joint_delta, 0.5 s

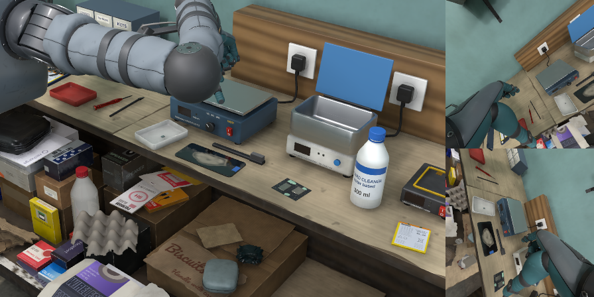R joints 50 94 -44 135 74 -62 5, 375 -286 227, 15 -31 -94, 81 59 -7, 72, tips 15 -12 123, 16 105 124, 6 44 74, -10 40 66, -22 39 60. L joints 116 30 -77 119 85 -102 88, 381 36 367, 0 0 -100, -100 0 0, 96, tips 15 12 123, 21 -106 124, 4 -106 125, -13 -107 122, -28 -104 102. Torso joints 755. Camera -532 -940 746, 70 50 -51, 59 -81 3

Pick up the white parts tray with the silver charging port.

R290267533476249553315499t500500500i500500500m500500501r500499500l501500500 L500500500501501500501500
